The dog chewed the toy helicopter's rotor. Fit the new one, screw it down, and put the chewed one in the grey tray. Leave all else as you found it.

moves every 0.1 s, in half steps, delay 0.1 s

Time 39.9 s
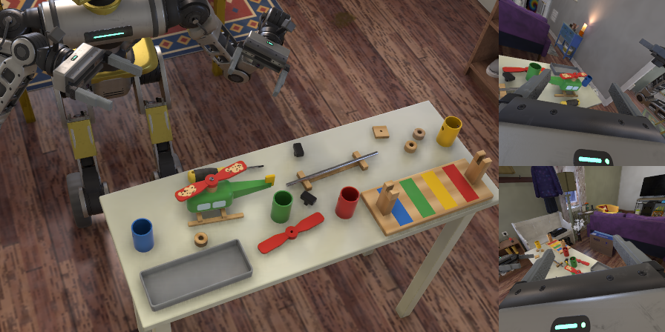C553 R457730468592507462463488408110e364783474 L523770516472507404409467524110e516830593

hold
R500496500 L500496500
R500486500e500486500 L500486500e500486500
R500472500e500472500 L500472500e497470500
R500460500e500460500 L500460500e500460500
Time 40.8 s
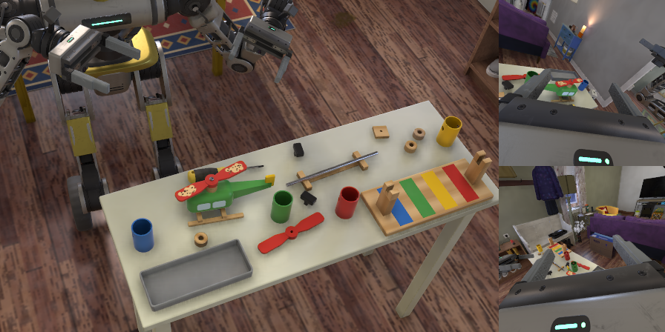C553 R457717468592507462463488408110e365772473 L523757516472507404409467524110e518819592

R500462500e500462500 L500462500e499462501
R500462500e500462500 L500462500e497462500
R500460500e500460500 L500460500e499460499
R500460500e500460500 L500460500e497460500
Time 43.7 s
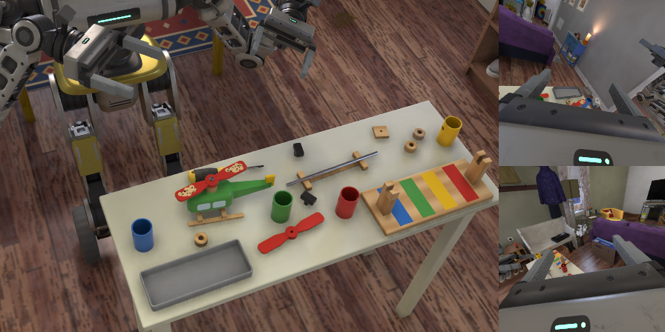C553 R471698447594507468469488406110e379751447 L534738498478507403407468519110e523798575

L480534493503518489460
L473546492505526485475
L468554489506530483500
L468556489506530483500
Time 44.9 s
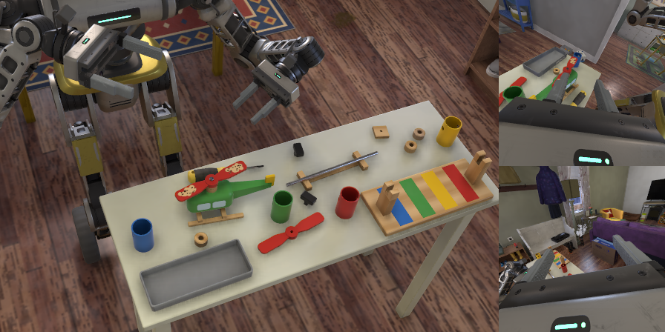C553 R471698447594507468469488406110e379751447 L517774492430534437432494573049e522798575

L483574496507532480500e528484504
L487578498505530482500e535480509
L489578497505530482500e534480499
L487576495505530482500e537476490
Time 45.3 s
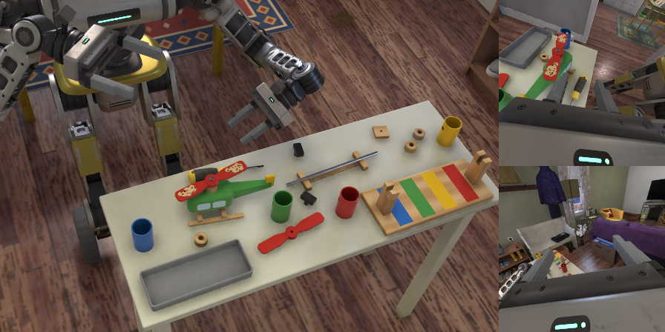C553 R471698447594507468469488406110e379751447 L513791491423547457451499587049e527796575

L486572491506528483500e529482482
L485564487505524485500
L486546488503518489500
L490528492502510493500
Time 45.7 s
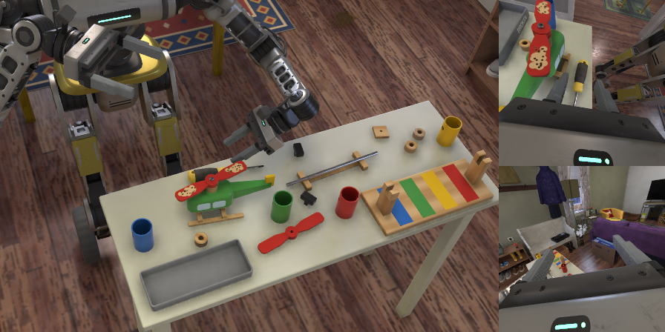C553 R471698447594507468469488406110e379751447 L510806489422557475470500595049e533792571

L496514496500504497500
L499504499
hold
hold
hold
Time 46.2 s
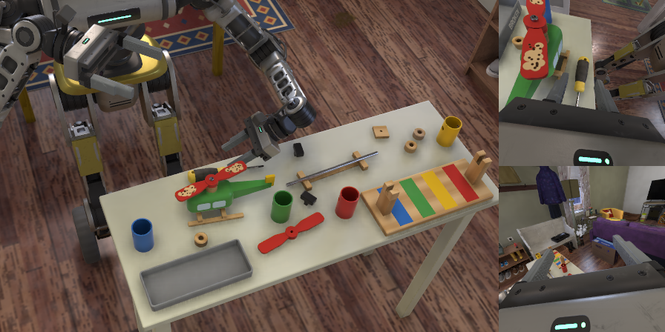C553 R471698447594507468469488406110e379751447 L509809488422559478473500596049e533793568

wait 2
L490514498
L480528496
L471542494
L466550496501500499500
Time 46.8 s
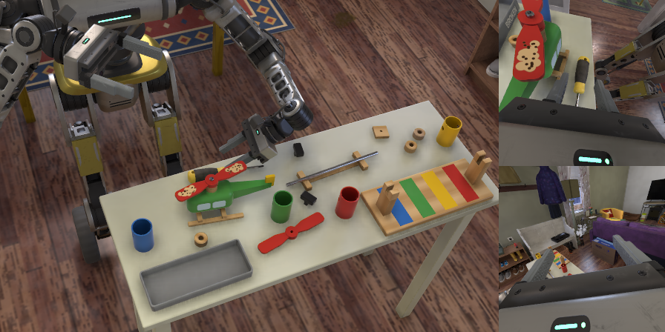C553 R471698447594507468469488406110e379751447 L507812488422559478473500596049e532794569

L472546496
L480538496
L490530498
L497522500
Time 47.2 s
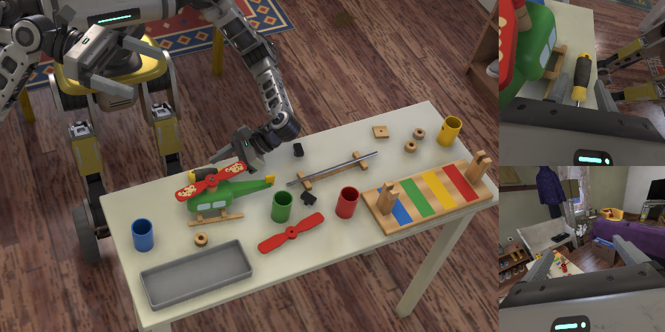C553 R471698447594507468469488406110e379751447 L501822487422559479473500596049e528796569

L500512500
hold
hold
L500500500500500500460
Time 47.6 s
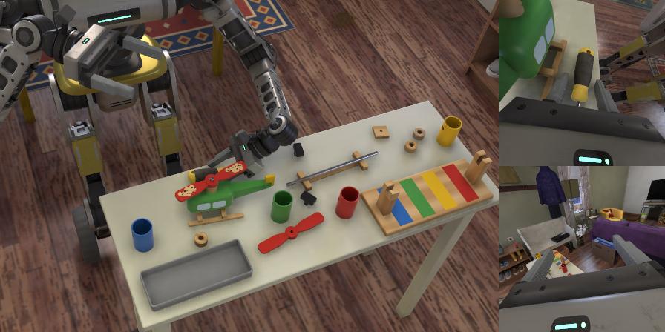C553 R471698447594507468469488406110e379751447 L500825487423559478473500596049e527797569

L501500501500500500460
L501500501500500500460e494504497
L500500500500502500490
L500500500500500500490
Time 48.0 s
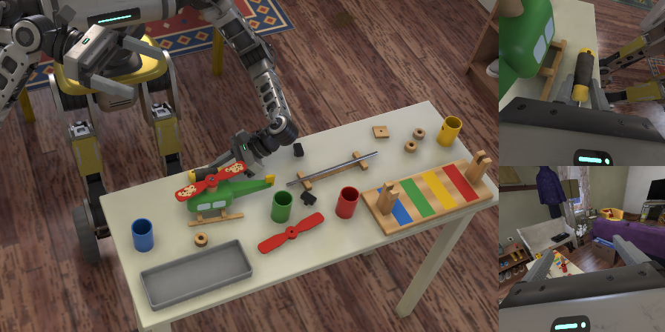C553 R471698447594507468469488406110e379751447 L500825487422559479473500596031e526797569

L501500499500500500490
hold
hold
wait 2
R513510505500500500460 L497482506
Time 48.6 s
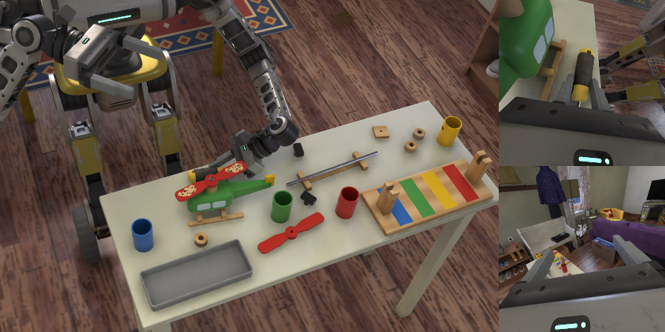C553 R471698447594507468469488406110e379751447 L500825487422559479474499596031e526797569

R528522513500500500460 L495464513497500500500
R544534525500498500461 L496442517491498502500
R557548532499498501500 L498424515486496505500
R562560535497494503500 L501422507477494507500e492498527
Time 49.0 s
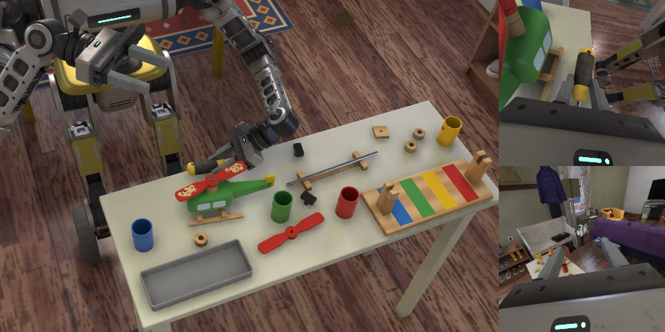C553 R477702450595507468469488406068e383753447 L500818489422559477473502596031e527796572

R562568541494488505500 L507426499470492509500e485504522
R556574544490482507500 L520418492471492510500e495500510
R549580545487476509500 L537410490477494507500e513494494
R545586546487474512500 L553410490484496504500
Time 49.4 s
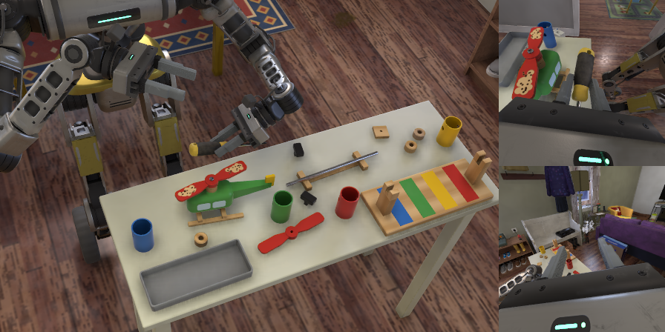C553 R490717458597509476478482404060e390762450 L502800490421548461467519592031e526796577

R540586547485472513500 L560416486490498504500
R536584543485470513500 L558422480483496505500
R531582537485470513500 L551430473474494507500
R523576531485472513500 L538444473471492510500
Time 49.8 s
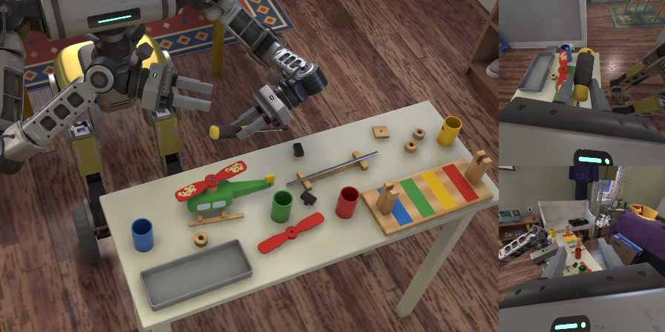C553 R500736468598517495501470405060e389767453 L514781486421540454463529588031e534792571

R516570523485472513500 L526460479473492509500
R506564516485470513500e481470485 L516474485480494505500
R501560510484470512500 L510484488489496502500
R498552504485474511500 L505494493494498503500
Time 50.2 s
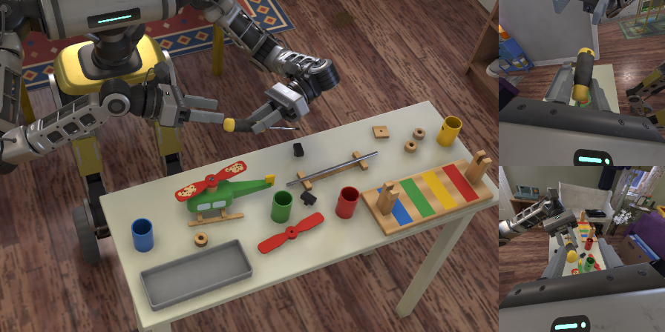C553 R504752474595527515525461411060e386764451 L521772482422526443457543579031e533793567

R497542503490478509500 L501498499
R498530504491484508500
R498520504494488505500
R500508503
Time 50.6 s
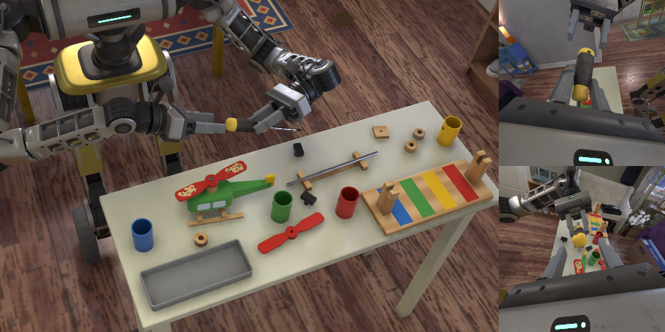C553 R503761475589536527542456421060e385761450 L522771481422523442456545578031e532794566

R500502500
hold
hold
hold
R513504505
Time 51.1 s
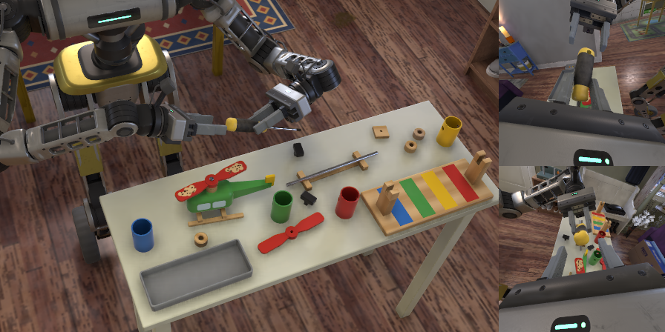C553 R503763475588537529544455422060e385761450 L521771481422523442456545578031e532794566

R526508511
R538514514500500503500
R540516515
R542516513
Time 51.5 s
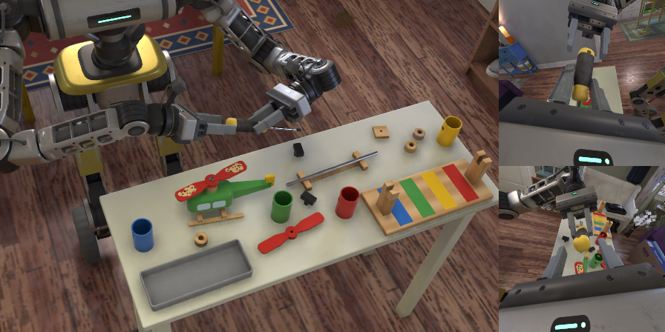C553 R510765478588538529545456422060e391761450 L521771481422524442456545578031e532794566

R539516513
R532514511
R524510508
R513506505
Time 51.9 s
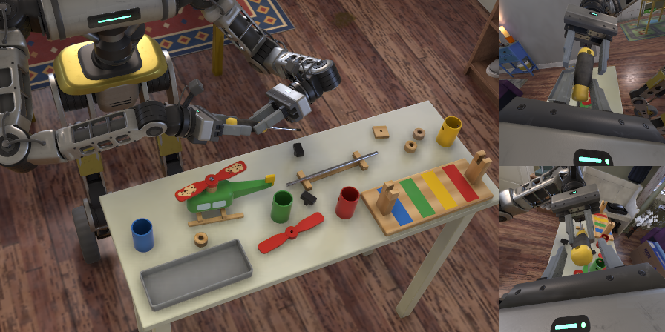C553 R517768480588538529545456422060e399763452 L522771481422524442456545578031e532794566

hold
hold
R500500500500500500460
R500500500500500500460
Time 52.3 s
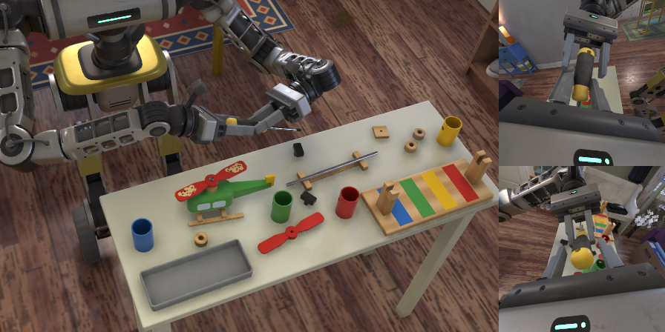C553 R518769481588538529545456422060e401763453 L521771481422524442456545578031e532794566

R500500500500500500460
R500500500500500500490
R500500500500500500490
R500500500500500500490
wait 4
L500500500500500500518
hold
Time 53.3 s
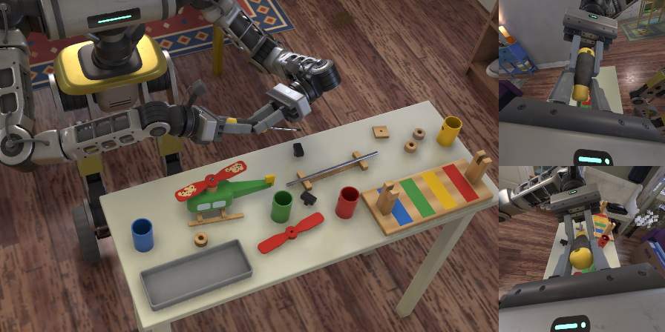C553 R519769480588538529545456422033e401763453 L521771481422524442456545578031e532794566

hold
hold
L507498505
L519494515
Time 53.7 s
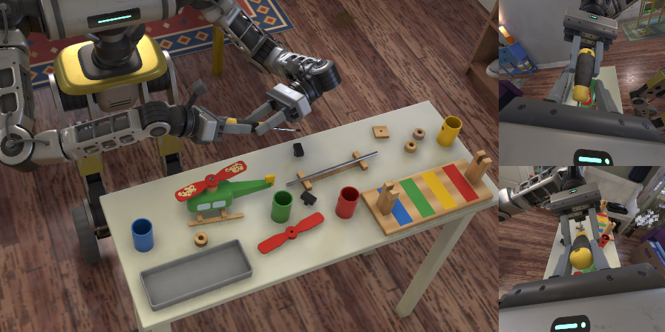C553 R519769480588538529545456422033e401763453 L522771481422524442456545578049e532794566

L534488526503500500500
L547482533509502498500
R496496493501502501500 L541476525516506496500
R490492480500504506500 L521476502524510494500
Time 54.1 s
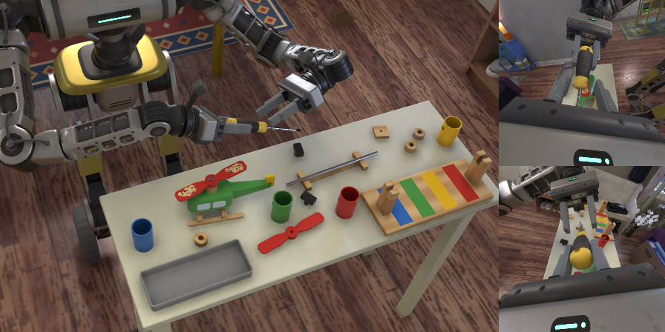C553 R519769480588538529545456422033e401763453 L530767487422527444457542580049e536790569

R482486468497504514500 L505480482530512491500
R474478459498506521500 L500488470533512492500e557436464
R469472458497508527500 L502510460531510493500e546442458
R466470460496510531500 L502542449531510493500e527462443
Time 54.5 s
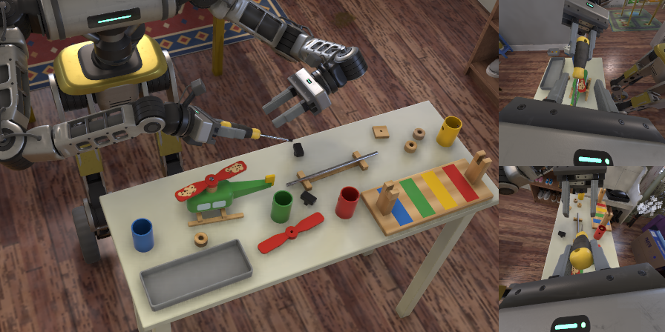C553 R514765473583550525547461421033e399757450 L531764482419543460467524591049e549778563

R469470466497512532500 L500560449529510493500e515472443
R473474473497510532500 L498564459526508493500e505482452
R481478482497510532500 L497556473522506494500e500492462
R486482488497510532500 L498540483514504495500e500494476
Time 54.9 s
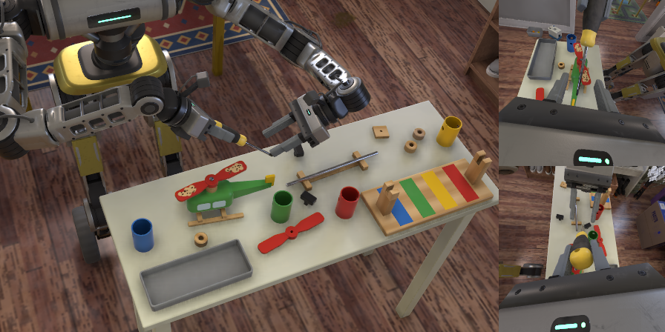C553 R507759466569570517550471418033e400743447 L531777472419554476475505597049e553771551

R489486494497510532500 L500522492507502496500e501496489
R490486495494510532500 L500508497e500498497
R492486497494510532500
R492486497497512532500
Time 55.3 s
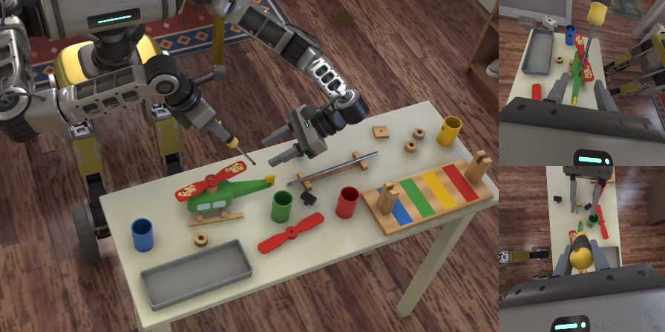C553 R505756464550586510549481415033e408731448 L531781471420556480476500597049e553770547

R492486497497512532500
R492484497496510531500
R490484498496510531500
R489484497496510534500
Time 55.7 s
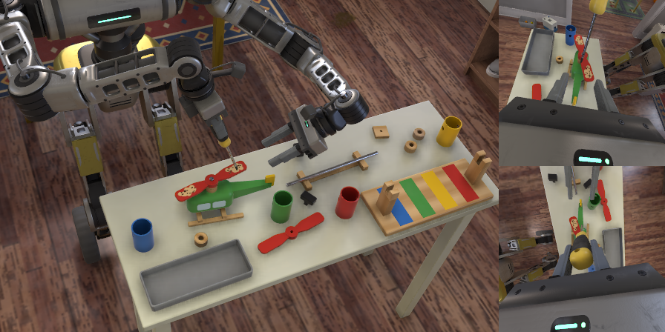C553 R503753464527596504545491411033e418721453 L531781471420556480476500597049e553770547

R489484497496510531500
R492486500496508525500
R493488498498506521500
R496492498499504514500e520480522
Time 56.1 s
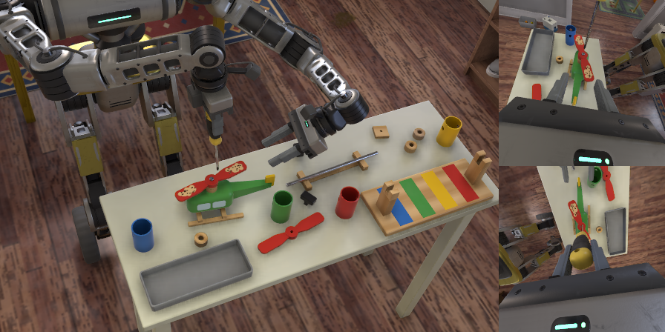C553 R501750463505600500540498408033e427714461 L531781471420556480476500597049e553770547

R499496499498502507500e509484513
hold
R500498500
hold
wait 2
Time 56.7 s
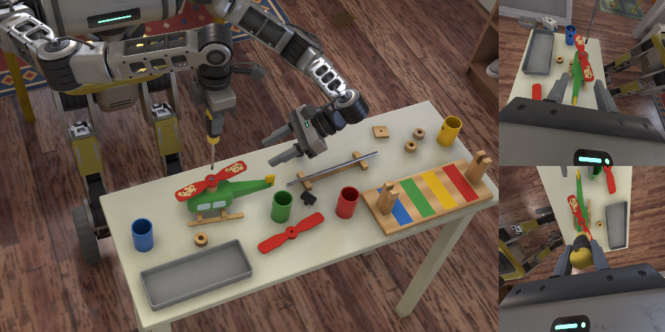C553 R500749463500600499539499408033e430711464 L531781471420556480476500597049e553770547

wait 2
R500500500500540500500 L500514500502500496500
R500502500500578500500 L501532501503500489500
R501502501500590500500 L504550502505500482500
R500500503500590500500 L506564503507500478500
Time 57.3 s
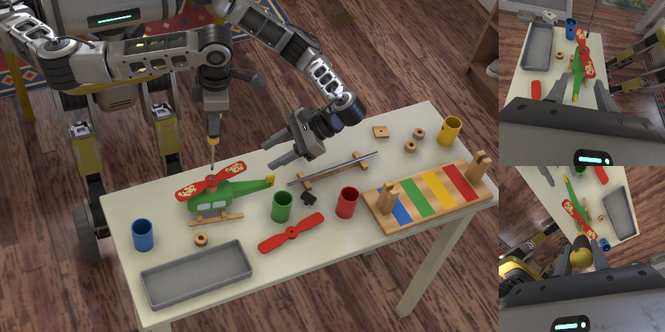C553 R500749463500600499502499400033e430711464 L531786471423561481476500597049e553771547

R500500500500590500500 L503578503507500475500
R499500499500590500500 L497586500505498473500
R500498500500590500500 L482576495504498483500
R500498500499592499500 L469560493502500493500
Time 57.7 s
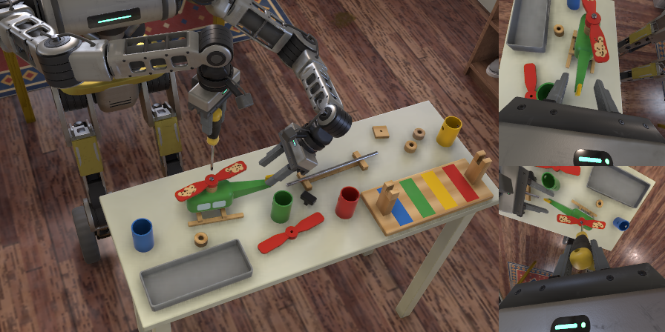C553 R500750463500600500438500422033e430710464 L531803471436575484475500597049e552772549

R500500500499592499500 L469544493
R499500499500590500500 L476530495
R500498500500590500500 L482522495
R500498500500584500500 L486518497
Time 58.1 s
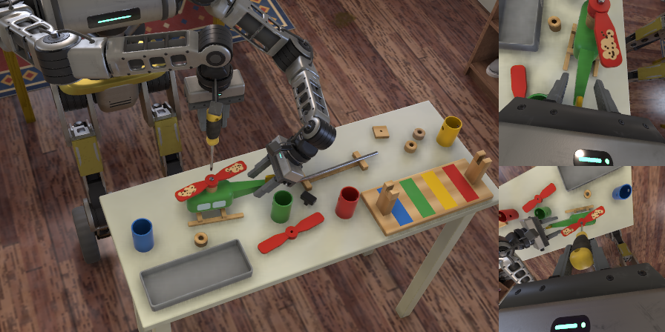C553 R500750463500600499402500480033e429708465 L525812469437576484476500597049e549776549

R500498500500552500500
R500498500500518500500 L497502500
hold
R500500500500500500500 L500498500500500500460
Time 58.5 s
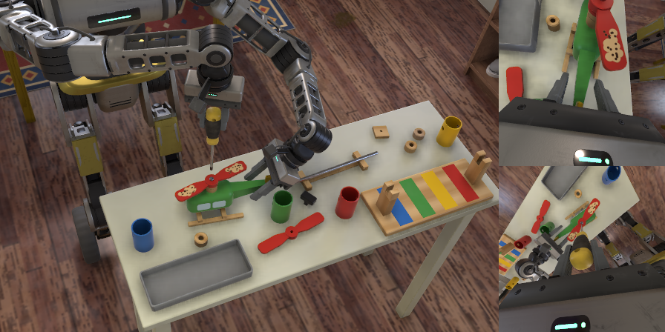C553 R500749463500600500401500512033e429707465 L524814469437576484476500597049e548777549

L500498500500500500460
L500500500500500500460
L500500500501500499478
hold
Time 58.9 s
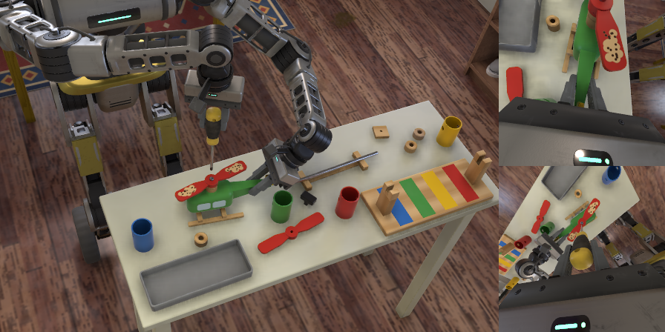C553 R500749463500600500401500512033e429707465 L524814469437576484476500597021e548777549

hold
R499516501
R500532503
R501534501
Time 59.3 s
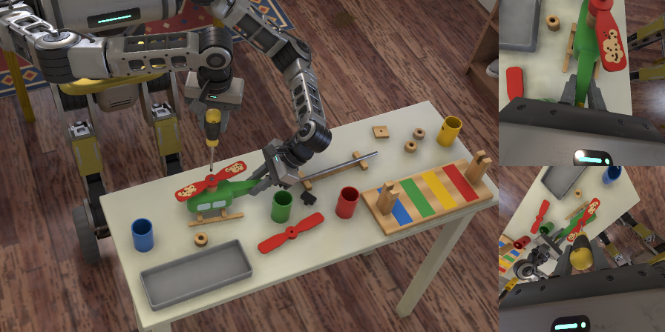C553 R500752463500600500401500512033e429708465 L524814469437576485476500597021e548777549

R501528501
R500522500
R500516500
R500508500
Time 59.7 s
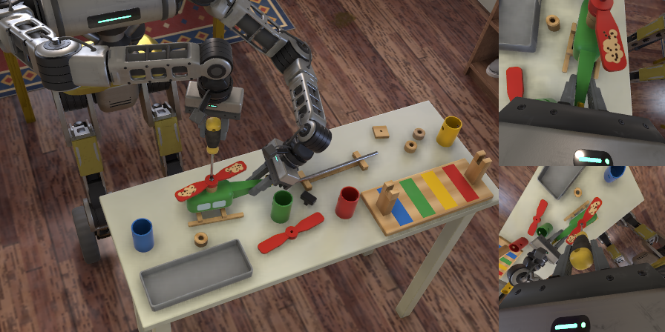C553 R501758463500600500401500512033e429711463 L524814469437576485476500597021e548777549

L500500500500500500500
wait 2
R500506500500458500500
R500506500500414500500
R500504500500398500500
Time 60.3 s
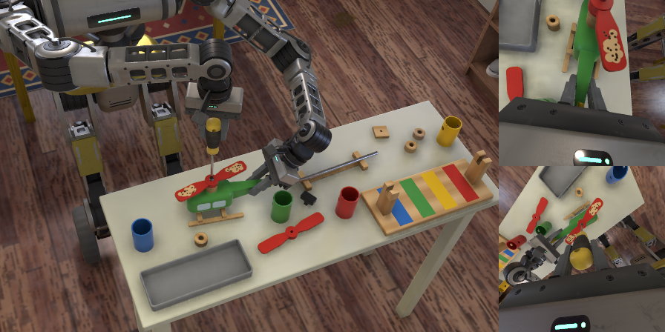C553 R501758463500600499400500499033e429711463 L524814469437576485476500597021e548777549

R501504499500398500500
R501504499500396500500
R501504501500396500500
R501504501500396500500
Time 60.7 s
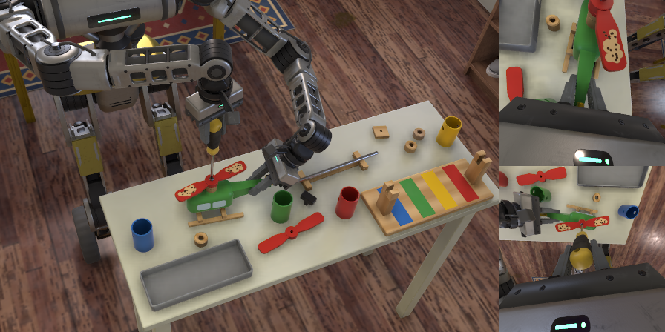C553 R500758463500600500429500430033e429713462 L524814469437576485476500597021e548777549

R501504501500396500500
R501504501501398499500
R501504501501398499500
R501504501503396500500
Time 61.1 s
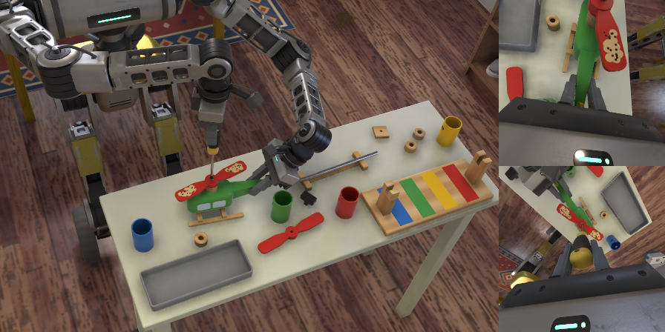C553 R500758464500600499498499400033e429715462 L524814469437577485476500597021e548777549

R501504501503396500500
R501504501501398499500
R500504503501398499500
R501504501503396500500
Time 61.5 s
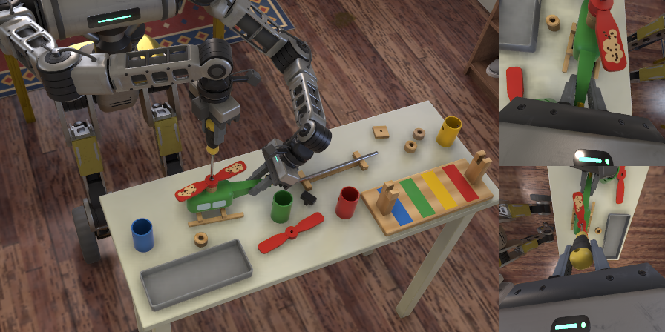C553 R500758464500600499569499427033e430716462 L524814469437577485476500597021e548777549

R501504501503396500500
R500504503503396500500
R500504503503396500500
R500504503503398500500
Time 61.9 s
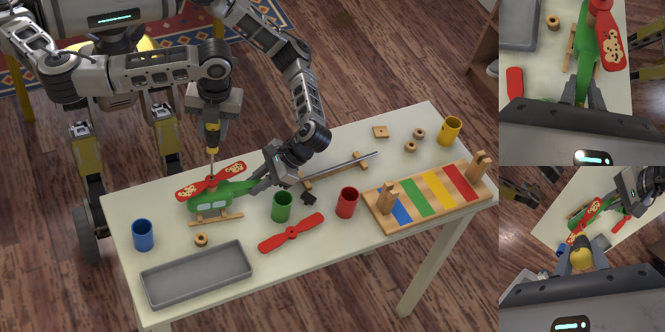C553 R500758463500600499600500497033e430717461 L524814469437577485476500597021e548777549

R499504501501398501500
R500504500501396501500
R500504500503396503500
R500504500503398503500
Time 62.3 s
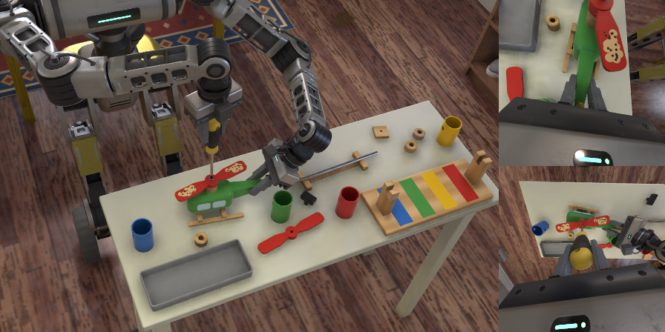C553 R500758463500600499573501568033e429718461 L524814469437576485476500597021e548777549

R499504501501404501500
R499496501501440501500
R499490501501486501500
R499488501501540501500
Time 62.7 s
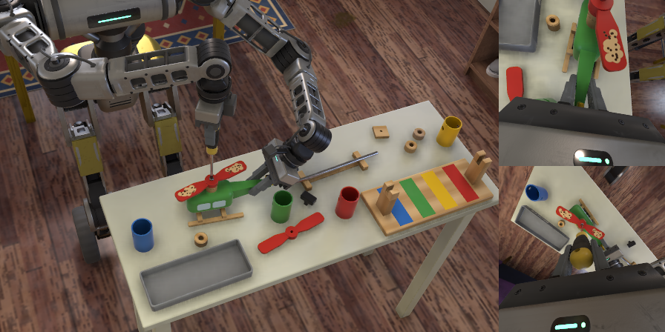C553 R500758463500600499518501598033e430718461 L523814469437576485476500597021e548777549

R501494501500582500500
R501498501500598500500e496478504
R500498500500602500500
R500498500499602499500
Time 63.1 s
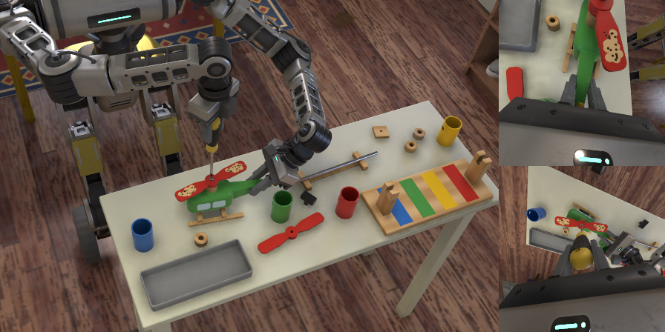C553 R500757464500600500563500577033e430716462 L524814469437576485476500597021e548777549

R500500500499602499500
R500500500500602500500
R500498500501602499500
R501498501500602500500
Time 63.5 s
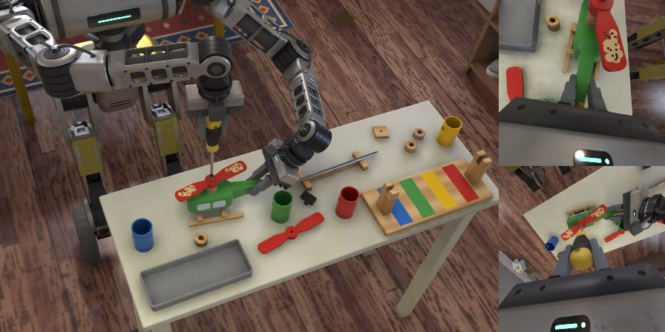C553 R500757464500600499599500510033e429714462 L524814469437576485476500597021e548777549

R500498500500604500500
R501500501499604499500
R500500500499602499500
R500500500500602500500
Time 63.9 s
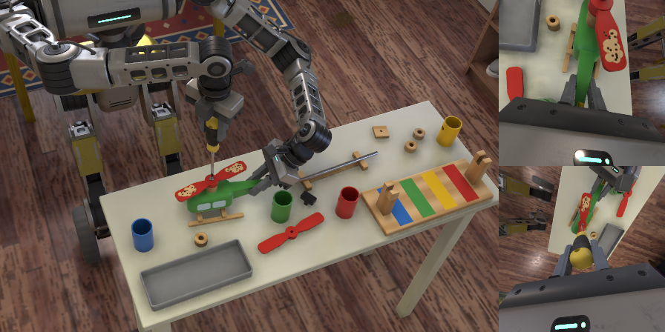C553 R501757464500600499577500437033e429712463 L524814469437576485476500597021e548777549

R501498499500602500500
R501498499500602500500
R500500500499602499500
R500500500499602499500e496484504
